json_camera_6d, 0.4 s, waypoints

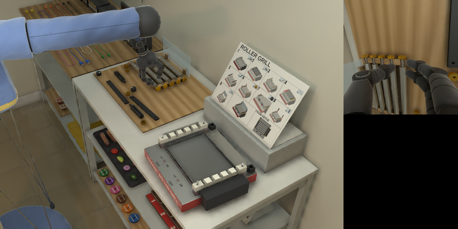R -93 -193 2123, 27 63 73, -86 50 -11, 26, tips 0 -25 176, 15 24 178, -15 24 178. Base. Camera 2160, 0 -78 -63
{"arm": {"position": [-0.093, -0.193, 2.123], "rotation": [0.437, 0.597, -0.673, -0.859, 0.500, -0.115], "gripper": 0.026, "thumb": [0.000, -0.025, 0.176], "index": [0.015, 0.024, 0.178], "middle": [-0.015, 0.024, 0.178]}, "base": [0.000, 0.000, 0.000]}

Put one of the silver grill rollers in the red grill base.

{"arm": {"position": [-0.165, -0.262, 2.240], "rotation": [0.533, 0.537, -0.653, -0.795, 0.582, -0.170], "gripper": 0.026, "thumb": [0.000, -0.024, 0.176], "index": [0.015, 0.023, 0.178], "middle": [-0.015, 0.024, 0.178]}, "base": [0.000, 0.000, -0.001]}
